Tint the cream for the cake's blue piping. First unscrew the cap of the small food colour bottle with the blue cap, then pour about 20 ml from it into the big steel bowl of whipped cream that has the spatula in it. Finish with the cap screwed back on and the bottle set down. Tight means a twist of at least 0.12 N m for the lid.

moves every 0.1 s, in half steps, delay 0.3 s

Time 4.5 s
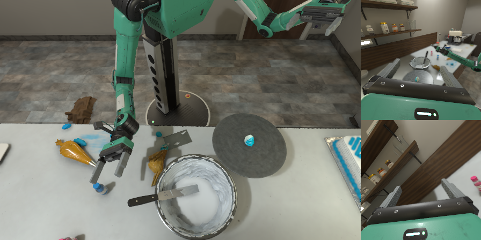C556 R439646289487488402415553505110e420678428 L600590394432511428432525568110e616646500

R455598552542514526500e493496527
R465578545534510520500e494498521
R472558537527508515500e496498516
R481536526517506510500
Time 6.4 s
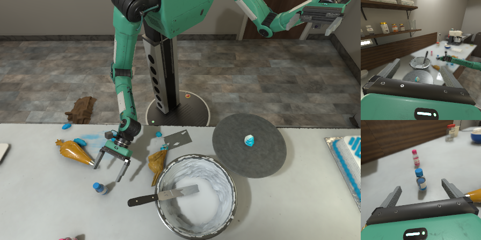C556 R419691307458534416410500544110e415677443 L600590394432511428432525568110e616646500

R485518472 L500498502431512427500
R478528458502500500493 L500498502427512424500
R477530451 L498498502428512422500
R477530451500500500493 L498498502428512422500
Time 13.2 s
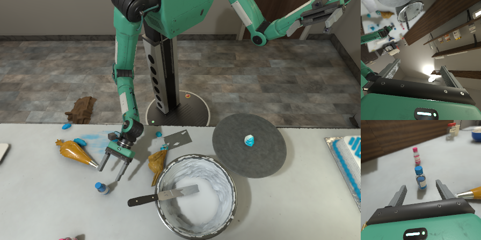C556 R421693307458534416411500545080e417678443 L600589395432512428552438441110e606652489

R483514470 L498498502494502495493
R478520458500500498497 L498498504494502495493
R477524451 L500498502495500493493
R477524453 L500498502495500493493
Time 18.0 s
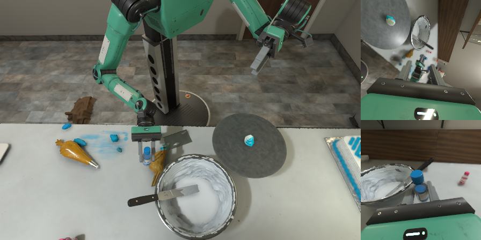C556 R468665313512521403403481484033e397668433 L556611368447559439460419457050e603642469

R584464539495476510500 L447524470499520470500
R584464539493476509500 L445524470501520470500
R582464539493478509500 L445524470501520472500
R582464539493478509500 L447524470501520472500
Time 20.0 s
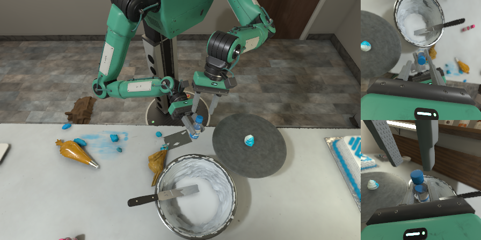C556 R513648332548516414422461450033e404668410 L515631342477591465404474496050e578614434

L491522489
L494514495
L498506500
hold
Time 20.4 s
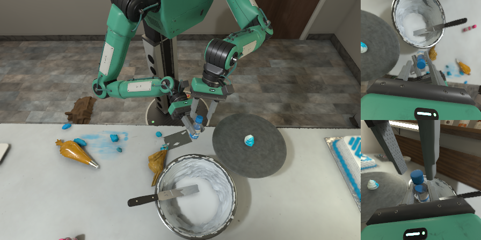C556 R513648332548516414422461450033e404668410 L513636340477591465404474496050e575615433

hold
L500498504500500498493
hold
L500498504500500500493
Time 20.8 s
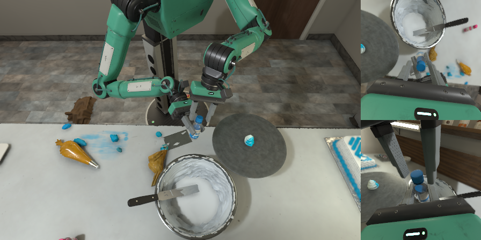C556 R513648332548516414422461450033e404668410 L513637339477591465404474496050e574615433

hold
L502496504500500500493
hold
L500498502500500500493
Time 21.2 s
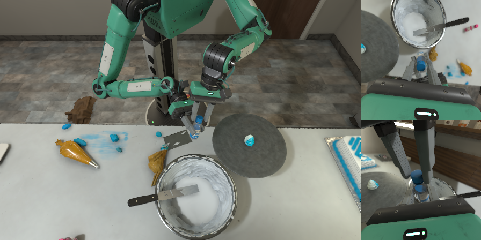C556 R513648332548516414422461450033e404668410 L513637339478591465403474496036e574615433

hold
L500498502498500500493
hold
hold
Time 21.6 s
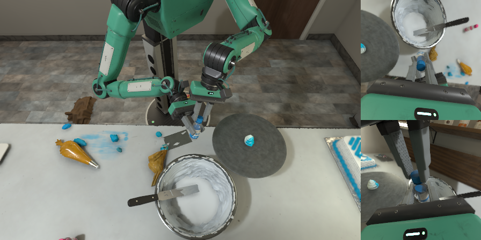C556 R513648332548516414422461450033e404668410 L513637339478591465403475496023e574615433

hold
L500498504510458517500
L500498504521416534500e486516501
L500498502524400539500e488512501
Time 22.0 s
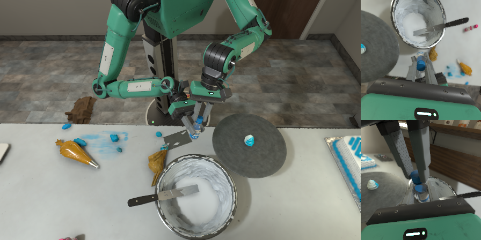C556 R513648332548516414422461450033e404668410 L513637339478591465403475496023e574615433

L500498502524398539500e496502500
L502498502524398541500e498502500
L502498504524398541500e500500500
L502498504524398539500e496502500
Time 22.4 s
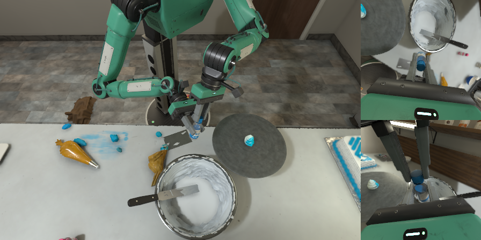C556 R513648332548516414423461450033e404668410 L513637339478591465430460441023e572617433

L500498502524400539500e496500498
L500498502524400539500e496500498
L500498502524398539500e502494498
L502498504524398539500e498500500
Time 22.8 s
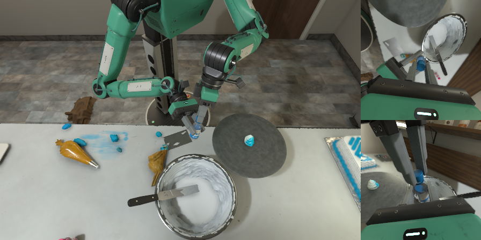C556 R513648332548516414423461450033e404668410 L513637339477591465503465407023e572618434

L502498504524398539500e498498500
L500498504524398539500e494502499
L500498502524398539500e498496498
L500500502524400539500
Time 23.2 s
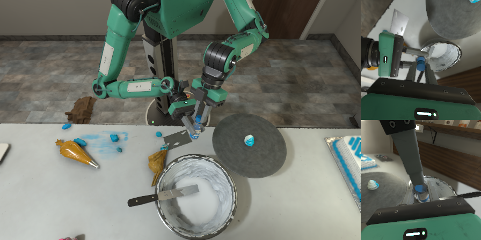C556 R513648332548516414422462450033e404668410 L513637339477591465574493433023e573618433

L502498502524400539500e498498498
L502498504524398539500e500494496
L502498504524398539500e504492498
L500498504526398539500e494498497
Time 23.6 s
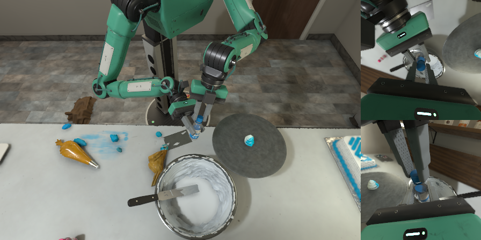C556 R513648332548516414422462450033e404668410 L513637339477591465597525503023e572619434

L500498504526398539500e494498497
L500498502524400539500e494502499
L502498504524400539500e498498498
R502498504498500500500 L502498504524398539500
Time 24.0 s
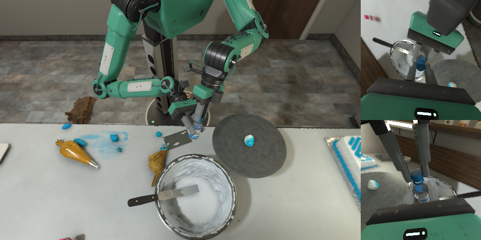C556 R513648332548516414422462450033e404668410 L513637339477591465556542571023e572618433

L502496504522406536500e480518500
L500494504516440524500
L500492504
hold
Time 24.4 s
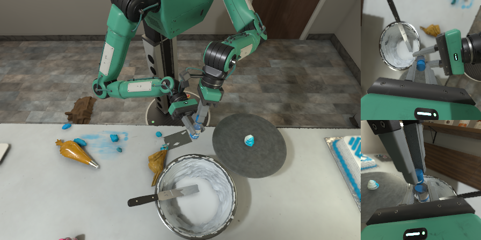C556 R513648332548516414422462450033e404668410 L513637339478591464480532593023e571619434

hold
hold
L501488506
L505480511
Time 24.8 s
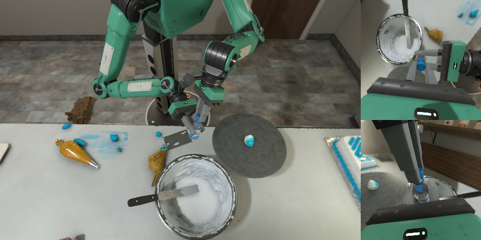C556 R513648332548516414422462450033e404668410 L513636339478591465463525589023e569621434

L509472515
R500496502 L516470520
R502498498502500498500 L529472529
R503502492507500495500 L539478534
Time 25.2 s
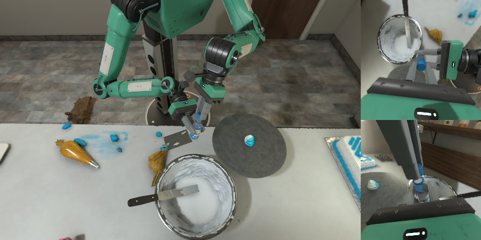C556 R513648332548516414422462450033e404668410 L514633340478591465463525589023e570620434

R508506485513502491500 L537484532
R511508475518504486500 L528490525e529502513
R513510467524504482500 L514496516
R514512463526502481500
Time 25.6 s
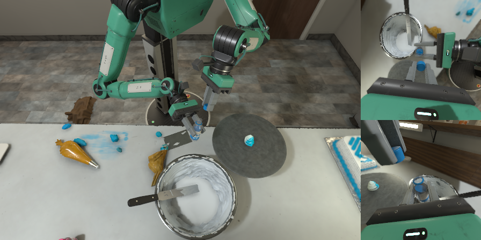C556 R514649331548518414421465449033e405668409 L521628346478591465463526589023e576621436

R514514463528502479500
R514514463528504479500e530504479
R516512463526504479500e534506479
R516514463526504479500e531502477
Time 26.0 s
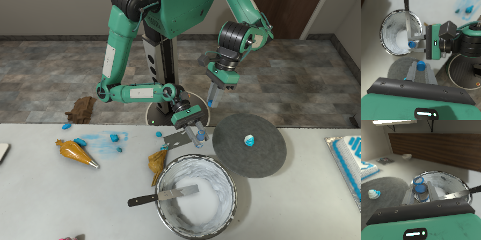C556 R517651323549526417417486447033e410669404 L523628348478591465463525589023e580621438

R516514463528504479500e529500475
R514512463528504481500e529498473
R516514463528502481500e527498473
R516512463528502479500
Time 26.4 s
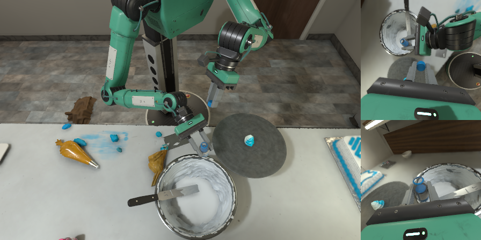C556 R520655314551535422415511449033e416670400 L523627348478591465463525589023e580621438

R516512463526504479500
R516512463526504479500
R516512465528504479500
R516510463528504481500e533496475
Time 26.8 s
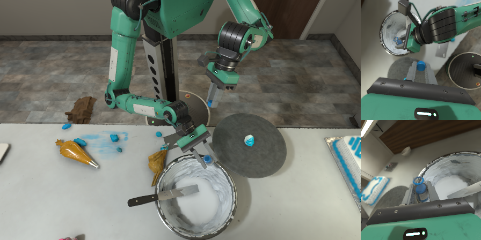C556 R523658305556543429417534456033e421669395 L523628348478591465463525589023e580621438

R516510463526504481500e534498477
R518512466526504479500e531496475
R516512465528504479500e531492475
R516510463526502479500e533490475
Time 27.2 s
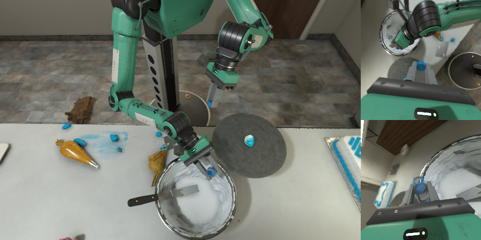C556 R527662296561548437423555468033e427669389 L523628348478591465463525589023e580621438

R515508467524502480500
R513508475522504484500
R508502483515502489500
R505500490509500495500
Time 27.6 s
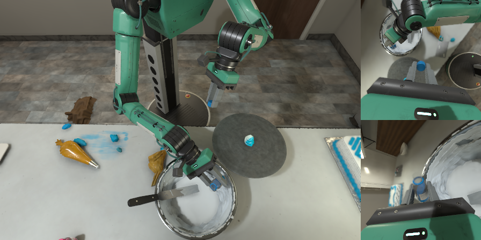C556 R530665288567549445433572482033e433667384 L523627348478591465463525589023e580621438

hold
R500498502500502498500
hold
R500496504500500500500
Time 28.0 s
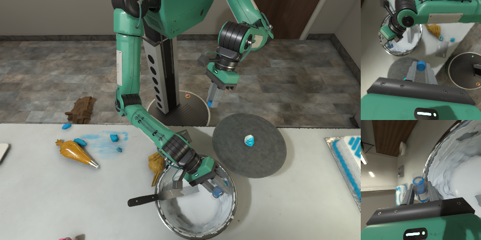C556 R532666284570550449438578491033e437666381 L523628348478591465463525589023e580621438

hold
hold
hold
hold
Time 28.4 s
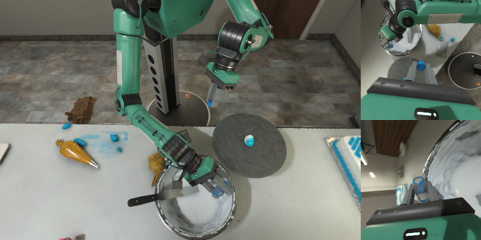C556 R532666284570550449438578491033e437666381 L523628348478591465463525589023e580621438

hold
R502496504
hold
hold
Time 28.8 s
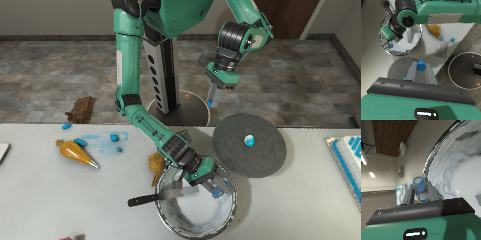C556 R532666284570550449438578491033e437666381 L523628348478591465463525589023e580621438

hold
R500498504502502496500
R500498504509506495500
R500498502515510489500
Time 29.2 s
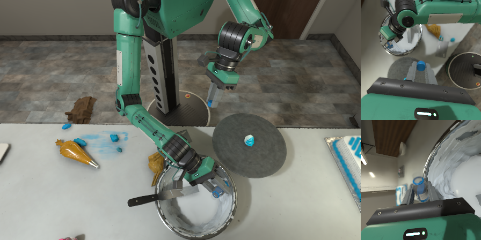C556 R532666284570550449438578491033e437666381 L523628348478591465463525589023e580621438

R500496502520514486500
R500496504522516482500e533514513
R500496504524518482500
R502498504524518484500
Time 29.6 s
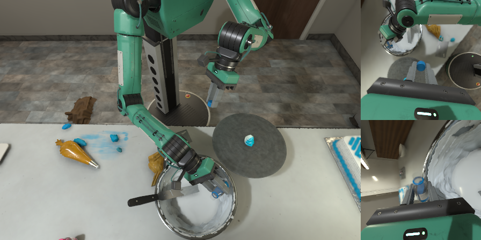C556 R532666284570550449443582501033e439667382 L523628348478591465463525589023e580621438

R500496502520516486500
R500496502517512488500
R500496502515512487500
R500498504515512488500
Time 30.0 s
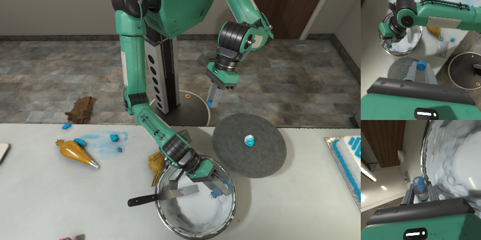C556 R532666284570550449455586522033e445670385 L523628348478591465463525589023e580621438

R500498504515510489500
R500496504515510489500
R500496502513510491500
R500498502509508493500e522502504
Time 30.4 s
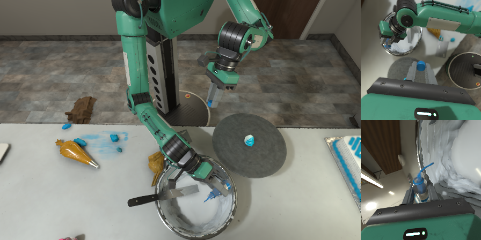C556 R532666284570550449466587536033e448671387 L523628348478591465463525589023e579621438

R500498502507504495500
hold
hold
R500496504
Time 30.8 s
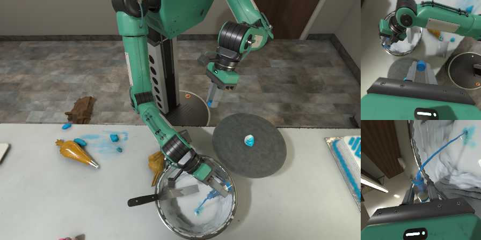C556 R532666284570550449473585546033e452672389 L523628348478591465463525589023e580621438

hold
hold
hold
hold
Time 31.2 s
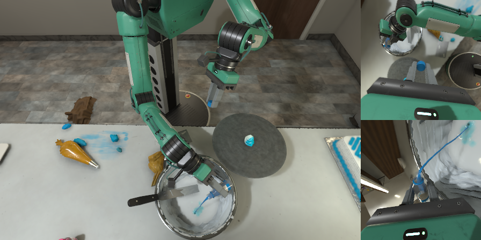C556 R532666284570550449474585547033e452672389 L523628348478591465463525589023e579621438

hold
hold
hold
hold
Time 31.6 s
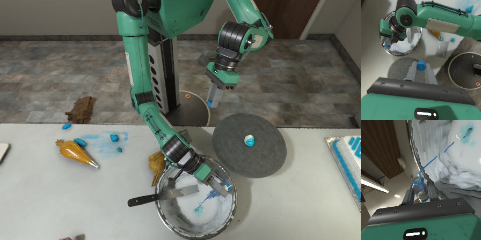C556 R532666284570550449474585547033e452672389 L523628348478591465463525589023e579621438

hold
hold
hold
hold
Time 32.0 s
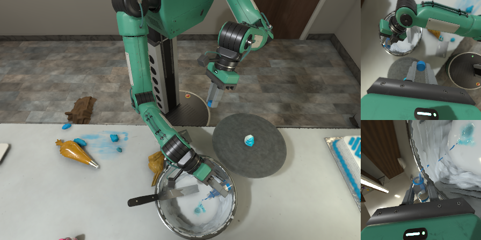C556 R532666284570550449474585547033e452672389 L523628348478591465463525589023e579621438

hold
hold
hold
hold
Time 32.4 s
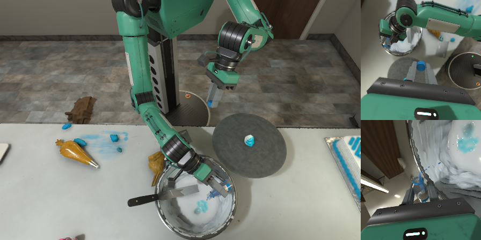C556 R532666284570550449474585547033e452672389 L523628348478591465463525589023e580621438

hold
hold
hold
hold
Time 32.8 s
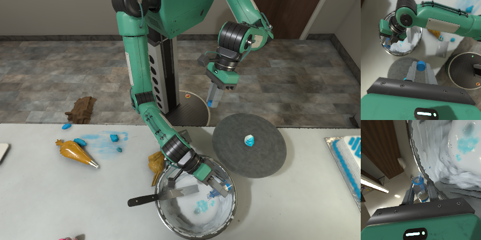C556 R532666284570550449474585547033e452672389 L523628348478591465463525589023e579621438

hold
hold
hold
hold
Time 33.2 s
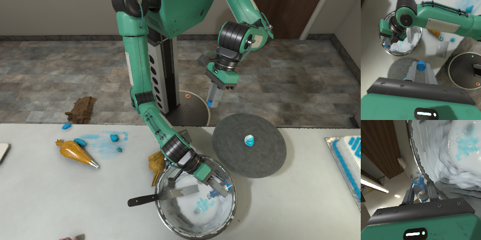C556 R532666284570550449474585547033e452672389 L523628348478591465463525589023e579621438

hold
hold
hold
hold
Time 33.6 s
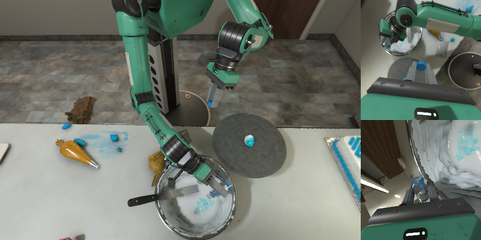C556 R532666284570550449474585547033e452672389 L523628348478591465463525589023e579621438

hold
hold
hold
R500496502496498502500
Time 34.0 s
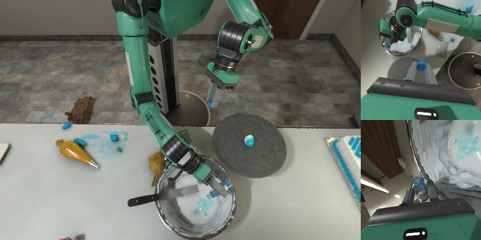C556 R532666284570550449474585547033e452672389 L523628348478591465463525589023e579621438

R500496502491494505500
R500498504485490511500
R502498504480486516500
R500496504476482518500
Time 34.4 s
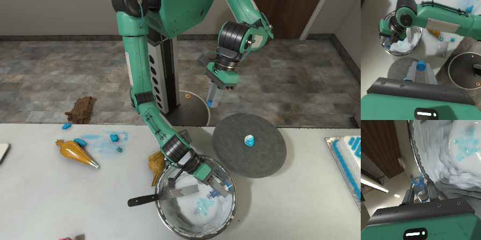C556 R532666284570549449473585545033e452672389 L523628348478591465463525589023e579621438

R500496502474482517500
R500498502474482519500e479490486
R502496504474482519500
R500496504474480517500
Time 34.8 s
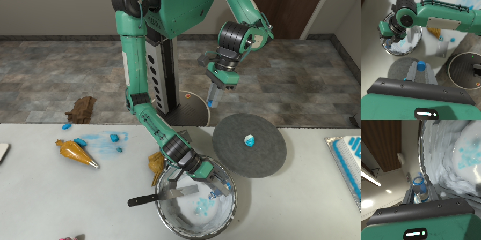C556 R532666284570550449458587527033e447670386 L523628348478591465463525589023e579621438

R500496504474480517500
R500496502472482519500
R500496502472482519500
R500498504474482517500e482486484
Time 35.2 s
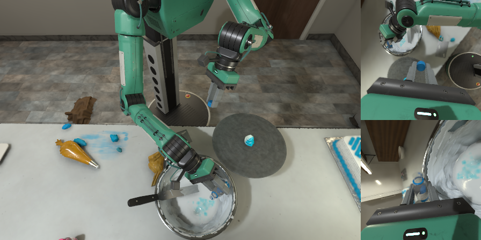C556 R532666284570550449444583504033e441668384 L523628348478591465463525589023e580621438

R500498504476482518500
R500496504474482517500
R500496502476482518500
R500496502483488512500
